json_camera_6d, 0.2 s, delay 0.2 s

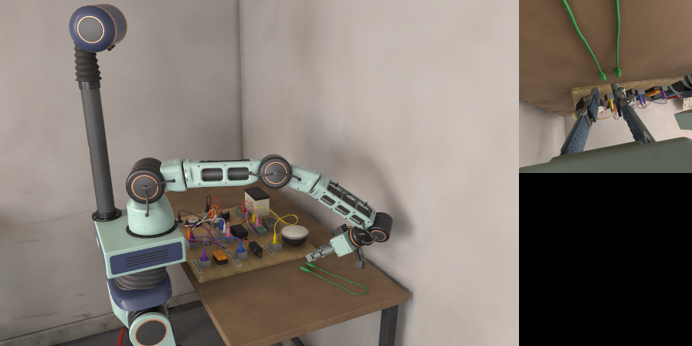R 186 271 1622, -60 40 70, -65 27 -71, 28. Base. Camera 873, -1 -94 -35
{"arm": {"position": [0.186, 0.271, 1.622], "rotation": [0.473, 0.875, -0.099, -0.648, 0.270, -0.712], "gripper": 0.028}, "base": [0.000, 0.000, 0.000]}

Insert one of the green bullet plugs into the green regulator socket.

{"arm": {"position": [0.185, 0.273, 1.623], "rotation": [0.471, 0.876, -0.107, -0.655, 0.266, -0.708], "gripper": 0.028}, "base": [0.000, 0.000, 0.000]}
